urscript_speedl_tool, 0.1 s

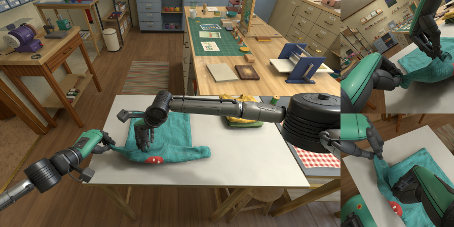R -105 501 306, -8 90 -42, -52 32 79, 0, tips 13 43 124, 21 48 125, 4 48 126, -12 47 122, -28 49 109. L -220 500 315, 26 89 38, -18 44 -88, 0, tips 16 -41 124, 22 -52 126, 4 -46 124, -13 -47 122, -28 -49 109. Base. Head 0 46. Camera 1453, 0 73 69, 100 0 0

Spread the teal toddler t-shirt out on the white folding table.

speedl(in_tool([0.017, -0.042, 0.018, -0.29, -0.22, -0.13]), a=5) # right
rq_move(255) # right
set_thumb([0.000, 0.000, 0.000]) # right
set_index([0.000, 0.000, 0.000]) # right
set_middle([0.000, 0.000, 0.000]) # right
set_ring([0.000, 0.000, 0.000]) # right
set_little([0.000, 0.000, 0.000]) # right
speedl(in_tool([-0.018, 0.026, 0.034, 0.06, -0.12, -0.07]), a=5) # left
rq_move(255) # left
set_thumb([0.000, 0.000, 0.000]) # left
set_index([0.000, 0.000, 0.000]) # left
set_middle([0.000, 0.000, 0.000]) # left
set_ring([0.000, 0.000, 0.000]) # left
set_little([0.000, 0.000, 0.000]) # left
set_base([0.000, 0.000, 0.00])
set_head([0.00, 0.00])
